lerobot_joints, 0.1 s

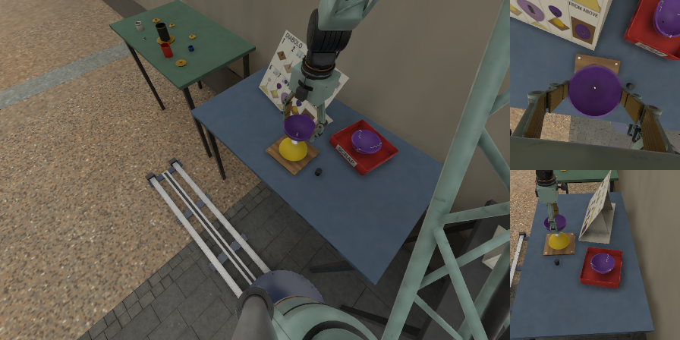R joints -48 35 112 0 33 -134, 502 517 174, 0 0 -100, 3 -100 0, 125. Torso joints 147. Camera 24 258 758, 33 35 -88, 73 -68 0
{"j1.pos": -47.6, "j2.pos": 34.8, "j3.pos": 112.4, "j4.pos": 0.1, "j5.pos": 32.9, "j6.pos": -134.1, "grip.pos": 71, "t1.pos": 146.9}

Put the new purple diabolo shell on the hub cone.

{"j1.pos": -47.6, "j2.pos": 34.8, "j3.pos": 112.4, "j4.pos": 0.1, "j5.pos": 32.9, "j6.pos": -134.1, "grip.pos": 86, "t1.pos": 146.9}
